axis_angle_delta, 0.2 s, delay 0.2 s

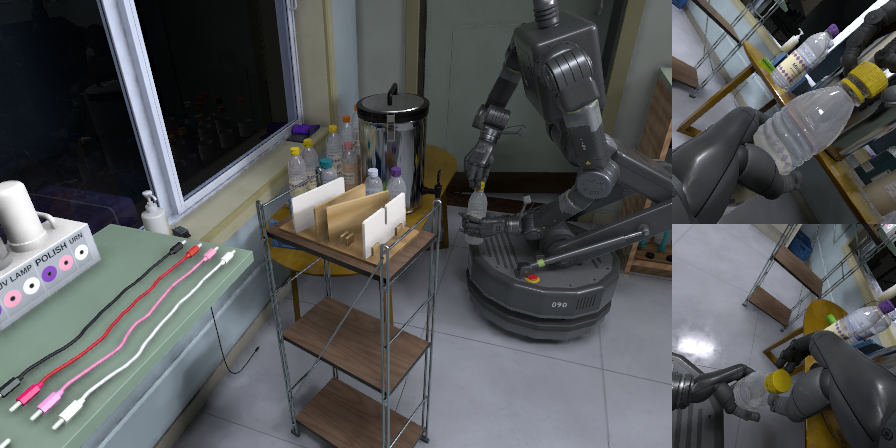R 263 70 555, 0 0 -100, 57 82 0, 35, tips 15 22 124, 24 72 125, 6 72 125, -10 40 66, -21 39 60. L 294 47 421, 74 -67 -1, -67 -74 -4, 29, tips 17 -18 124, 24 -72 128, 4 -52 117, -13 -56 119, -28 -88 109. Base. Camera 534 1560 1278, 13 -85 -51, -99 -12 -6

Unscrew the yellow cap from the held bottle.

right position: 0.0 0.0 0.0; rotation: 0.29 0.34 -0.90 0.2; gripper: 2.9; thumb: 0.0 0.5 0.0; index: -0.1 -0.4 0.0; middle: 0.0 -0.4 0.0; ring: 0.0 0.0 0.0; little: 0.0 0.0 0.0
left position: 0.0 0.0 0.0; gripper: 1.4; thumb: 0.0 -0.7 0.0; index: 0.0 0.2 0.0; middle: 0.1 0.3 -0.2; little: 0.2 0.0 0.0
